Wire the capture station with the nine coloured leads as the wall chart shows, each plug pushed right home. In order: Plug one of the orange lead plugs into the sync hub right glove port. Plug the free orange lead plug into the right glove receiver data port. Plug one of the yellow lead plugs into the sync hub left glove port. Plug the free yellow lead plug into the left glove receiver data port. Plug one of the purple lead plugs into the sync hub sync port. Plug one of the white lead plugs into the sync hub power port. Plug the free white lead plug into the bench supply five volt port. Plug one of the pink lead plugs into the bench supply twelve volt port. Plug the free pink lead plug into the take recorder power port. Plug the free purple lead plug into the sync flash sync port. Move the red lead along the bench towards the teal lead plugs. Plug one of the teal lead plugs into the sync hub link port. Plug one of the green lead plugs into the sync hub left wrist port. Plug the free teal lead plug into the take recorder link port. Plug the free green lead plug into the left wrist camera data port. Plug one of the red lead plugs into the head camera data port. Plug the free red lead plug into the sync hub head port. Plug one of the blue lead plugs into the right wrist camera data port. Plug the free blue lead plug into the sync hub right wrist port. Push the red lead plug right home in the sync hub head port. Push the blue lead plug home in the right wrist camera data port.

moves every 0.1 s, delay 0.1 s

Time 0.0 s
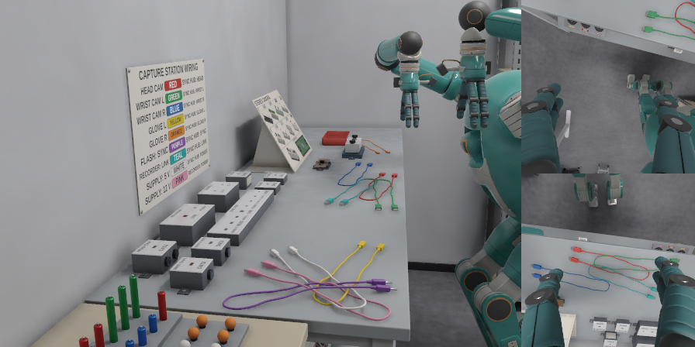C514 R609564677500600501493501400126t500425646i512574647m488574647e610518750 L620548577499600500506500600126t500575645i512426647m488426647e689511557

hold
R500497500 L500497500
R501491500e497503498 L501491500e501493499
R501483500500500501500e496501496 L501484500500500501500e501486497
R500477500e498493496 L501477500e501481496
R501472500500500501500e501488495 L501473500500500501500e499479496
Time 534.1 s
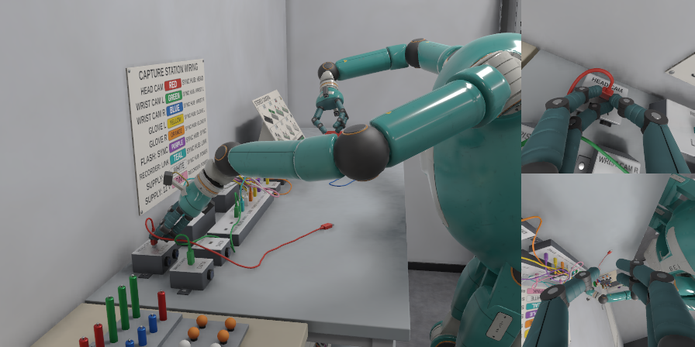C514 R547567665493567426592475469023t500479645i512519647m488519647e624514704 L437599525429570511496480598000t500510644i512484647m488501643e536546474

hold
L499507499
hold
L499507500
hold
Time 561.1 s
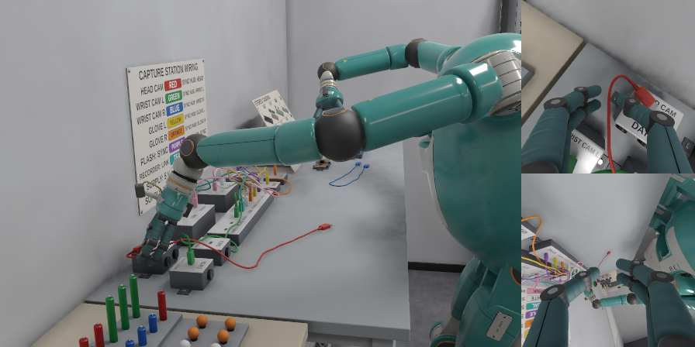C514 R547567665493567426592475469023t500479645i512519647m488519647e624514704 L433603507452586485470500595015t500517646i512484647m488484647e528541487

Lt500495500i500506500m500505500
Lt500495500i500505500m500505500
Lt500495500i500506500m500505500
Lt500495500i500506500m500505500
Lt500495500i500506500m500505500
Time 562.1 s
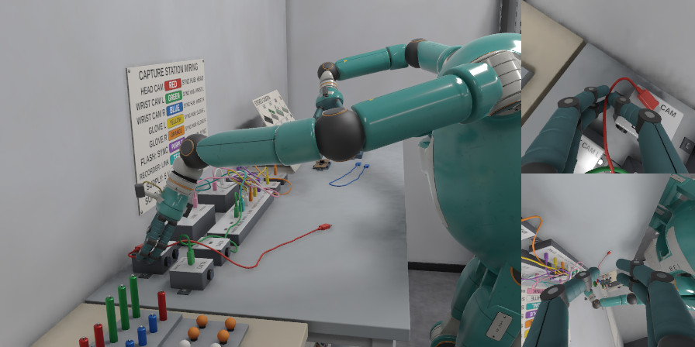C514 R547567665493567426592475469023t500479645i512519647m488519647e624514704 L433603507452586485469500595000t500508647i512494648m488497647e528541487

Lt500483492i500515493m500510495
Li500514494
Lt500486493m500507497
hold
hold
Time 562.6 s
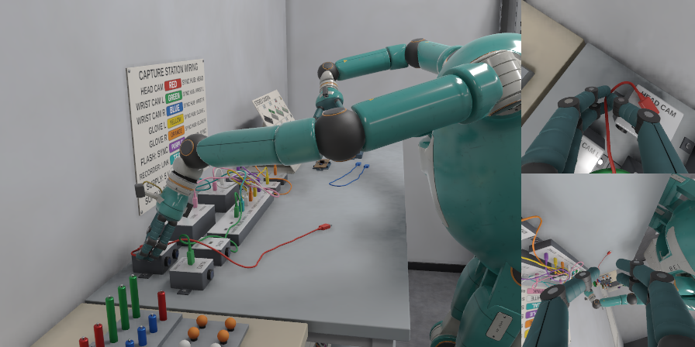C514 R547567665493567426592475469023t500479645i512519647m488519647e624514704 L433603507452586485469500595000t500504646i512495648m488501645e528541487

L500497500
L500493500
L501489500
L502487500
L502485500
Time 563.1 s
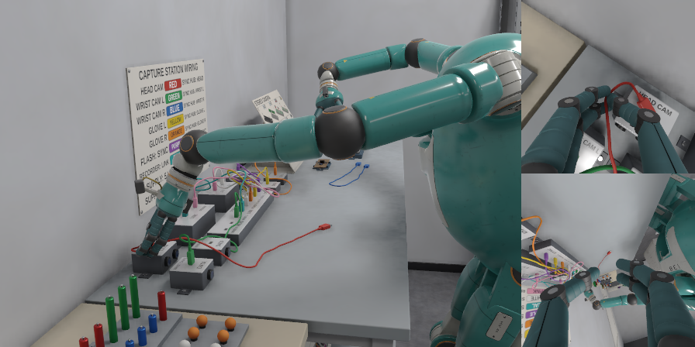C514 R547567665493567426592475469023t500479645i512519647m488519647e624514704 L434600507452586485470500595000t500504646i512495648m488501645e528539486

L501484500
L501484501
L502484501
L504483501
L505481501
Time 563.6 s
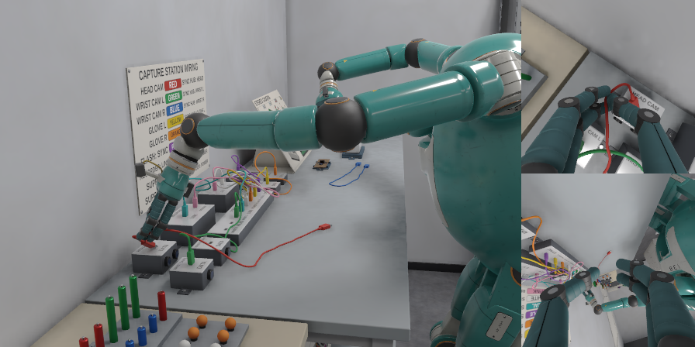C514 R547567665493567426592475469023t500479645i512519647m488519647e624514704 L434591508452586485470500595000t500504646i512495648m488501645e528534483

L505479501
L506478501
L506477501
L506477501500499499500
L508477502500498499500
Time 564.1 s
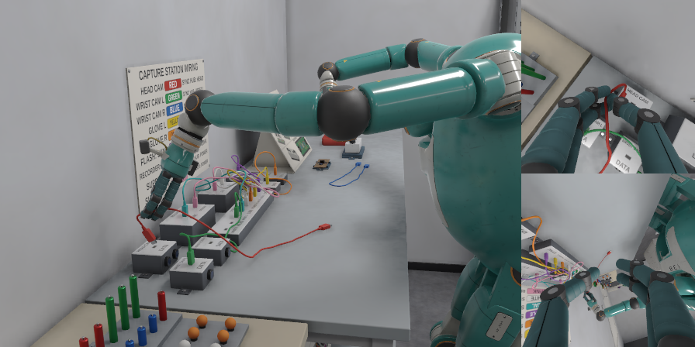C514 R547567665493567426592475469023t500479645i512519647m488519647e624514704 L438579509452587485469500595000t500504646i512495648m488501645e529528480

L511476502500498499500
L515475502500496498500
L518473503501493498500
L520473503501492497500
L521472503501492497500
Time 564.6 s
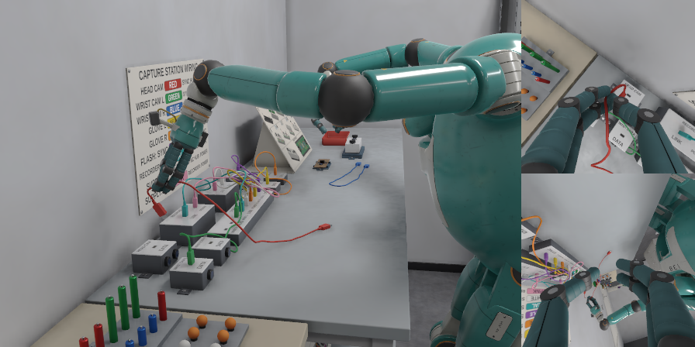C514 R547567665493567426592475469023t500479645i512519647m488519647e624514704 L445565510456588482461500592000t500504645i512495648m488501645e530522477

L521472503501492497500
L520474503501492497500
L515480502501494497500
L510486502500496498500
L505493501500498499500
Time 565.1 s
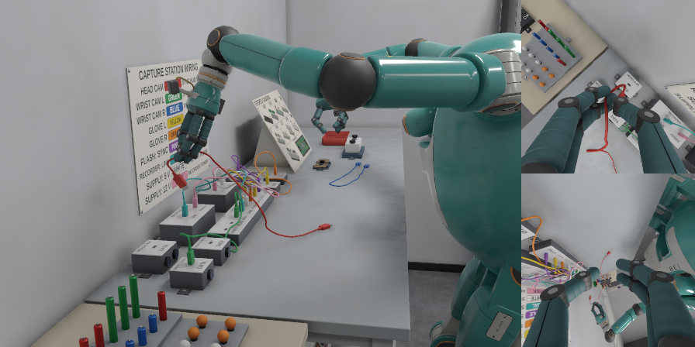C514 R547567665493567426592475469023t500479645i512519647m488519647e624514704 L455552512463590479450500586000t500504645i512495648m488501645e530516477

hold
hold
hold
L500500500
hold
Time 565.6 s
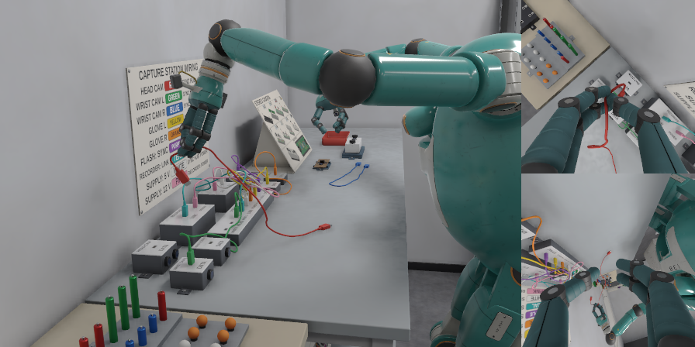C514 R547567665493567426592475469023t500479645i512519647m488519647e624514704 L456551513464591478449500586000t500504645i512495648m488501645e530515477

hold
hold
L506501500500498500500
L513502500500496499500
L524504501501494499500
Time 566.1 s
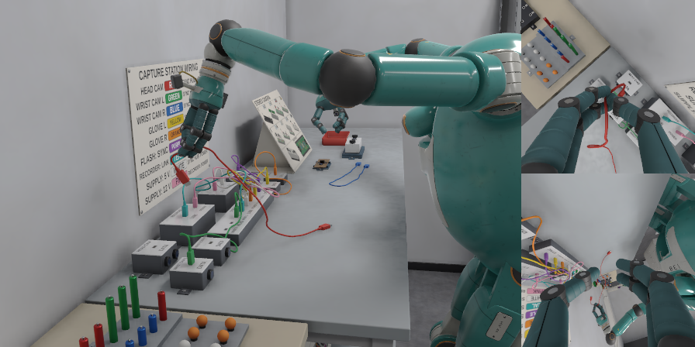C514 R547567665493567426592475469023t500479645i512519647m488519647e624514704 L458551513464591477447500585000t500504645i512495648m488501645e531516476

L534505502502492499500
L541507501502490498500e508493484
L545508502501488497500e509484485
L546508502501488497500e509482487
L546508502502488497500e508487489
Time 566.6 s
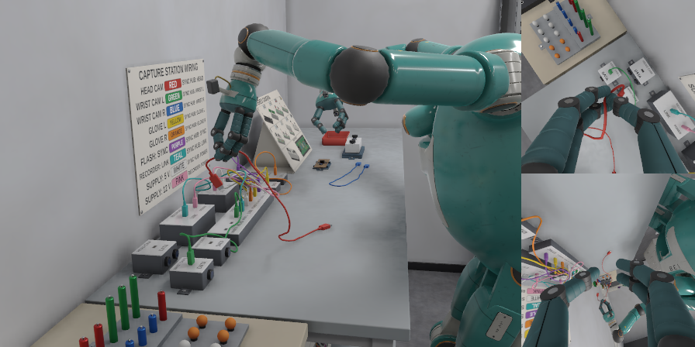C514 R547567665493567426592475469023t500479645i512519647m488519647e624514704 L479554515471592474433499574000t500504645i512495648m488501645e535511468

L546508502502488497500e507488492
L545510503502488497500e506489493
L543513505502487498500e503496497
L541517507501487498500e499499503
L539521509500486499500e497497505
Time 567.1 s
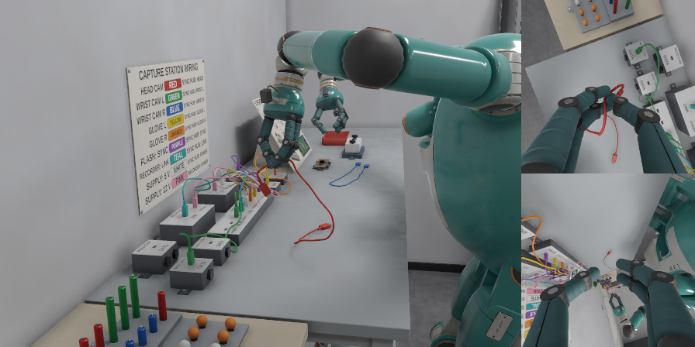C514 R547567665493567426592475469023t500479645i512519647m488519647e624514704 L504560518480594472417499556000t500504645i512495648m488501645e538507465

L538524511500486499500
L538524512501486499500
L537525511501486500500
L537525511500486500500
L537525511500486499500
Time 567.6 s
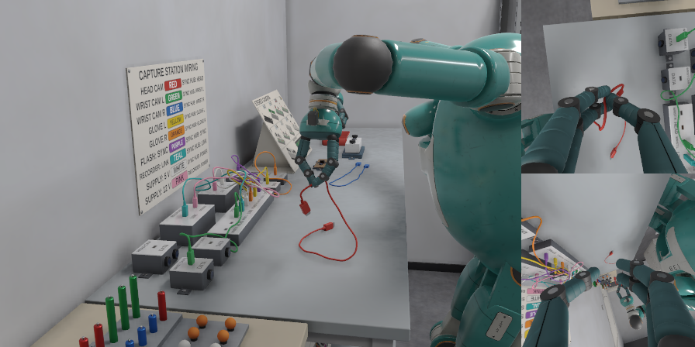C514 R547567665493567426592475469023t500479645i512519647m488519647e624514704 L525574525488594468406499533000t500504645i512495648m488501645e533512472

L534525510500487499500
L530524509500488500500
L520523506501490500500
L510522502501494500500e498512505
L499521499500497500500
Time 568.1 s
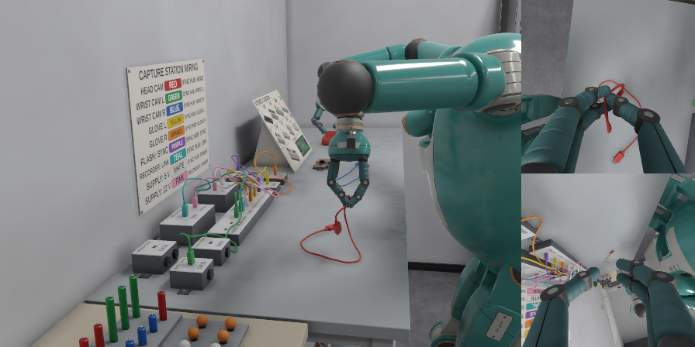C514 R547567665493567426592475469023t500479645i512519647m488519647e624514704 L540587530496594466401500512000t500504645i512495648m488501645e529522478

L492520496
L490520495
L489520495
L489519495501500500500
L489518495
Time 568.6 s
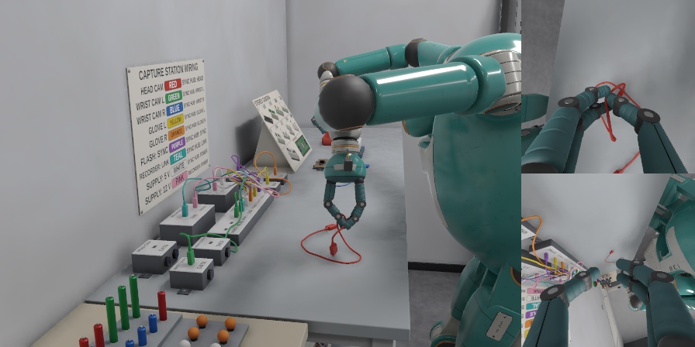C514 R547567665493567426592475469023t500479645i512519647m488519647e624514704 L535599527496594466401500510000t500504645i512495648m488501645e530527476

L489517496
L489515496
L489512496
L489510495
L489509495
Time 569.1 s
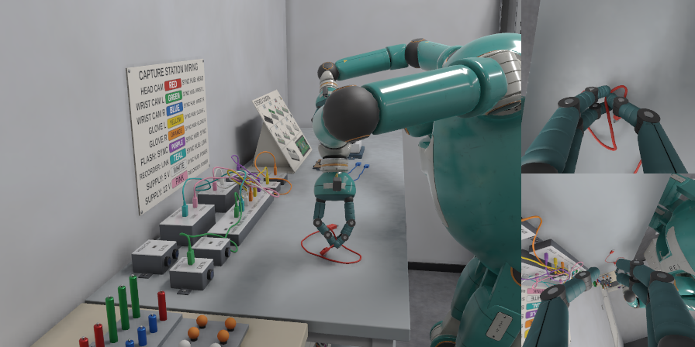C514 R547567665493567426592475469023t500479645i512519647m488519647e624514704 L529607524496594466401500510000t500504645i512495648m488501645e532530474

L490508496
L490508496
L491507496
L493505497
L496503499
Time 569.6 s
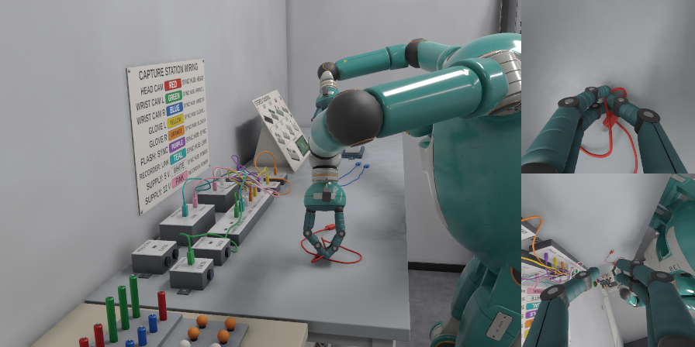C514 R547567665493567426592475469023t500479645i512519647m488519647e624514704 L524611522496594466401500510000t500504645i512495648m488501645e532531473

hold
hold
L500500500
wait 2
L500496499
L499491499
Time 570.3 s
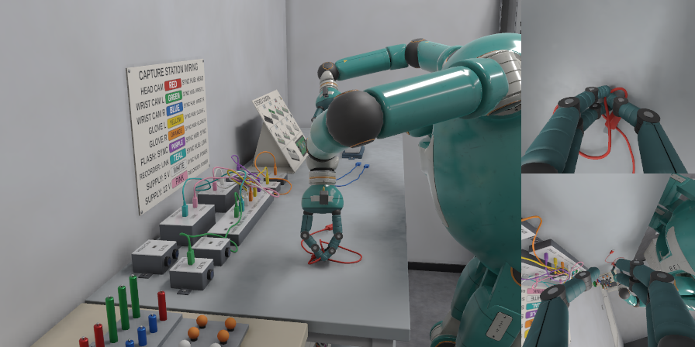C514 R547567665493567426592475469023t500479645i512519647m488519647e624514704 L524611522496594466401500510000t500504645i512495648m488501645e533531472

L498484498501499500500
L497478497502498499500
L496474496502498499500e503480492
L494471495501497500500
L492469491501495500500
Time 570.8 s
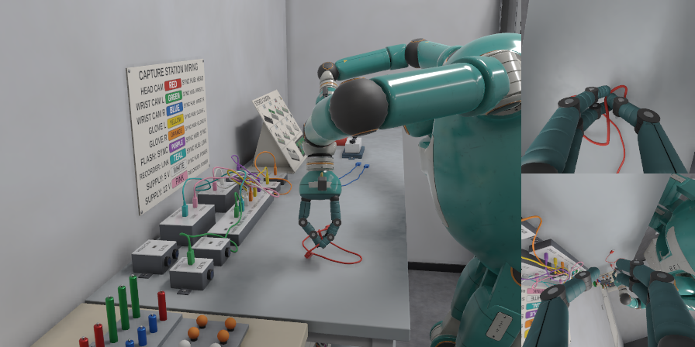C514 R547567665493567426592475469023t500479645i512519647m488519647e624514704 L522600520497595468400500508000t500504645i512495648m488501645e534523468

L490468486502492500500
L486467481503488500500
L484466477503485500500
L484467475502484500500
L485469475502484500500
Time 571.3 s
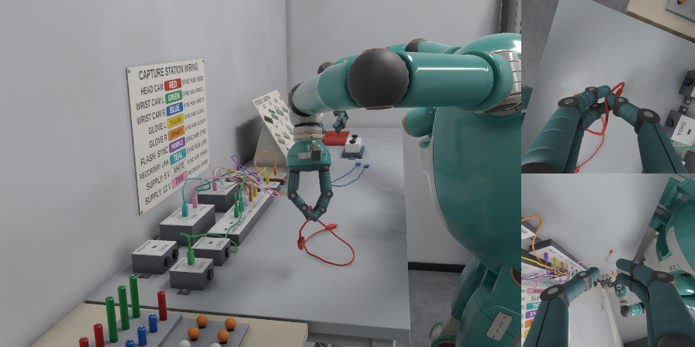C514 R547567665493567426592475469023t500479645i512519647m488519647e624514704 L515580509504596473401499484000t500504645i512495648m488501645e542512458

L492476475503482500500
L501485474503480501500
L511497474502478501500
L519507475502476501500
L524511476502475501500
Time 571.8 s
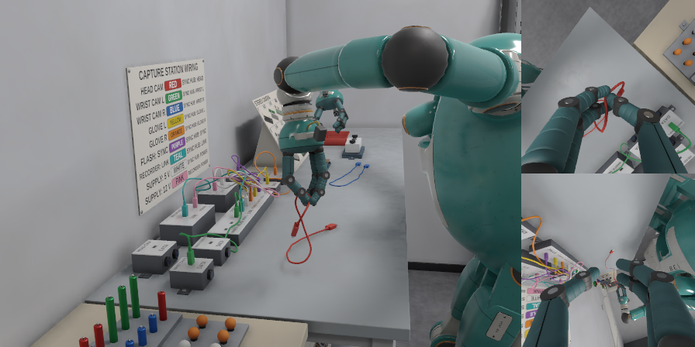C514 R547567665493567426592475469023t500479645i512519647m488519647e624514704 L517574496511598481413500451000t500504645i512495648m488501645e555506447

L525512476502475501500
L524512477502476501500
L521511480501479501500
L515508486501485501500
L509504492501491500500
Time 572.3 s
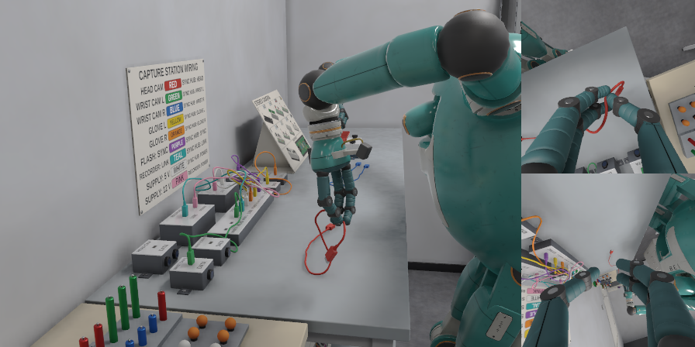C514 R547567665493567426592475469023t500479645i512519647m488519647e624514704 L530580485514598489442499418000t500504645i512495648m488501645e570502438

L504502496501496500500
L501501499500499500500
hold
hold
hold
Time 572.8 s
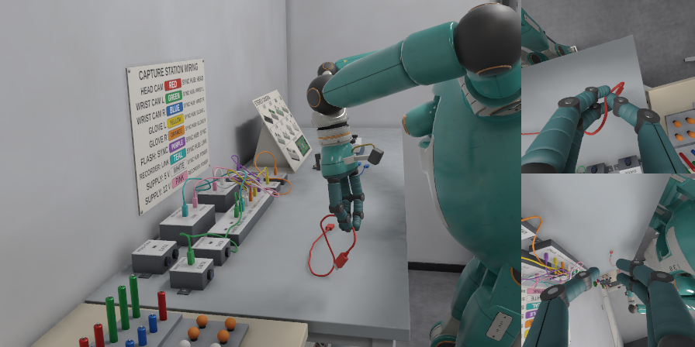C514 R547567665493567426592475469023t500479645i512519647m488519647e624514704 L532581484515598490447500415000t500504645i512495648m488501645e572501438

hold
hold
hold
hold
L502502501500499500500
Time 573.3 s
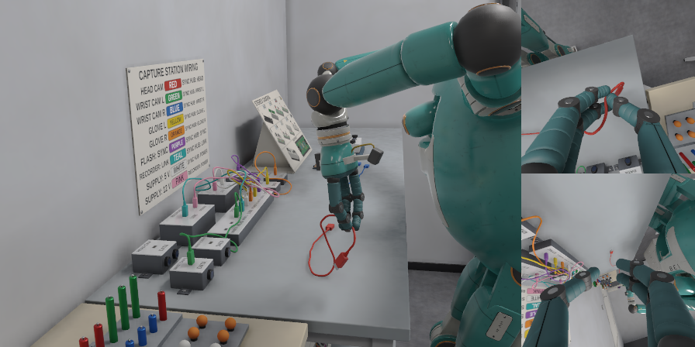C514 R547567665493567426592475469023t500479645i512519647m488519647e624514704 L532581484515598490447500415000t500504645i512495648m488501645e572501438

L504505503500498500500
L507509505500496500500
L509513507500495500500
L509516508500495500500
L507517508501495500500
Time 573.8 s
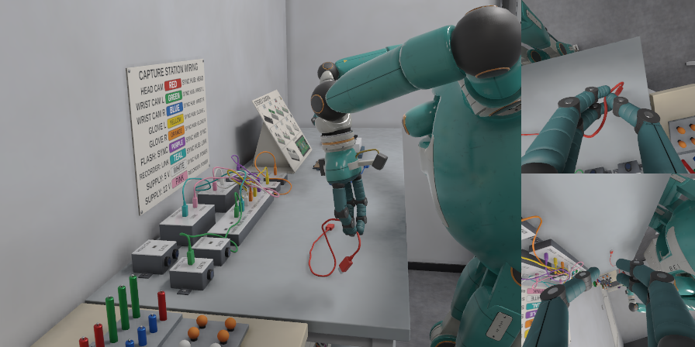C514 R547567665493567426592475469023t500479645i512519647m488519647e624514704 L535585486515598491452500412000t500504645i512495648m488501645e570503438

L501517507
L495516506500498500500
L490516506
L487516504e485507508
L487515504e486507508
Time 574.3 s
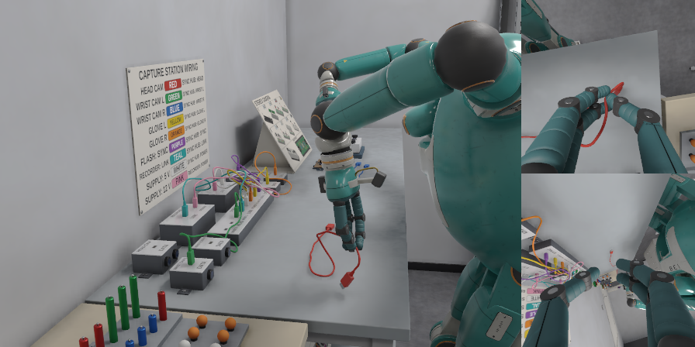C514 R547567665493567426592475469023t500479645i512519647m488519647e624514704 L532596490516598492456500410000t500504645i512495648m488501645e563508440

L486514504
L488516504
L486514504
L485512504
L485511505
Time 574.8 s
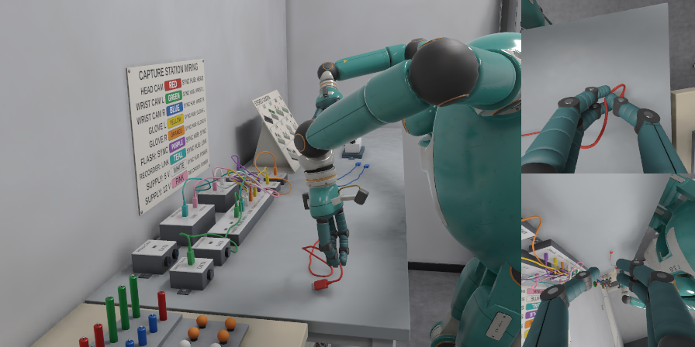C514 R547567665493567426592475469023t500479645i512519647m488519647e624514704 L525603492516598492456500410000t500504645i512495648m488501645e557514444

L485510505
L485510505
L485509505
L485509504
L486508504
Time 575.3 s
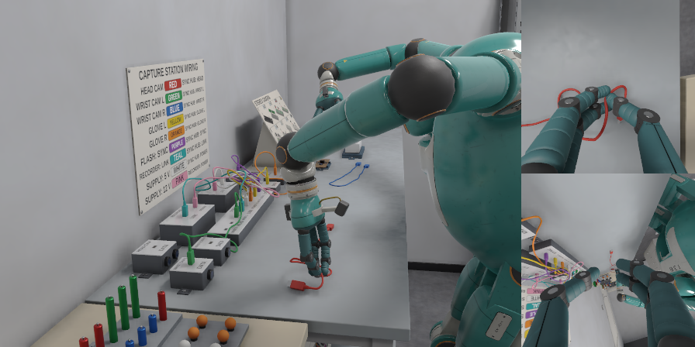C514 R547567665493567426592475469023t500479645i512519647m488519647e624514704 L517608494516598492456500410000t500504645i512495648m488501645e551519449

L488507504
L491505503
L494504502
hold
hold
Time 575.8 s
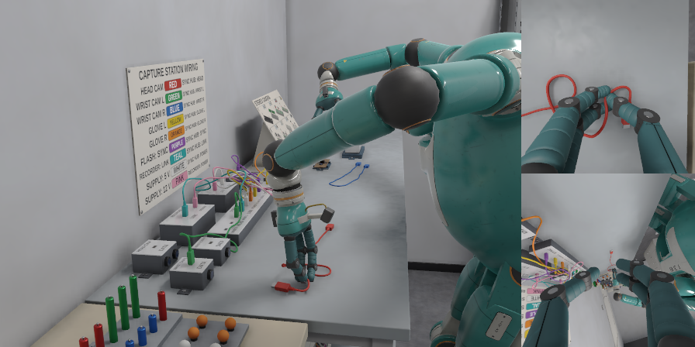C514 R547567665493567426592475469023t500479645i512519647m488519647e624514704 L511611495516598492456500410000t500504645i512495648m488501645e548522451

hold
Lt500490495i500511495m500503498
Lt500502498i500499498m500492501
Lt500515500i500486499m500480502
Lt500520501i500482500m500477502
